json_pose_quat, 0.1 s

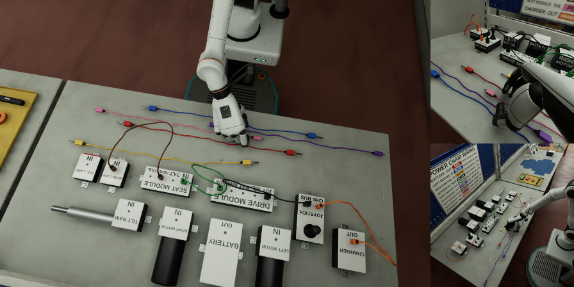R 537 99 874, -9 42 -90, 98 22 0, 15, tips 24 40 155, 24 91 157, 9 62 105, -14 57 94, -30 55 85. Base. Camera 968 47 1790, -37 -6 -93, -18 98 1
{"arm": {"position": [0.537, 0.099, 0.874], "rotation": [0.170, -0.609, -0.762, -0.137], "gripper": 0.015, "thumb": [0.024, 0.040, 0.155], "index": [0.024, 0.091, 0.157], "middle": [0.009, 0.062, 0.105], "ring": [-0.014, 0.057, 0.094], "little": [-0.030, 0.055, 0.085]}, "base": [0.000, 0.000, 0.000]}

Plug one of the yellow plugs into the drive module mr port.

{"arm": {"position": [0.542, 0.100, 0.874], "rotation": [0.171, -0.606, -0.765, -0.136], "gripper": 0.016, "thumb": [0.024, 0.038, 0.155], "index": [0.024, 0.089, 0.156], "middle": [0.008, 0.062, 0.105], "ring": [-0.015, 0.057, 0.094]}}
